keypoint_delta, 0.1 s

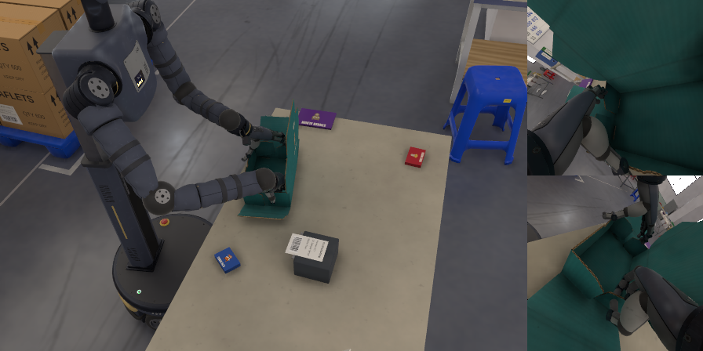R -42 1223 1105, 15 99 -2, 12 0 99, 0, tips 19 34 106, 19 52 107, 7 46 62, -10 43 56, -22 42 51. L -74 1202 1302, 3 100 0, -92 3 -39, 96, tips 14 36 106, 19 -131 106, 4 -129 109, -13 -123 111, -29 -119 90. Base. Camera 1264, -5 71 70, 100 7 0

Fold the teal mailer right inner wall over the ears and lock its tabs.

R503502500499500493500500508t500492501i498510500m500500502r500500501l500500502 L503513501494498502494502502t501495503i502506504m500500500r500500500l500500500 B500500500
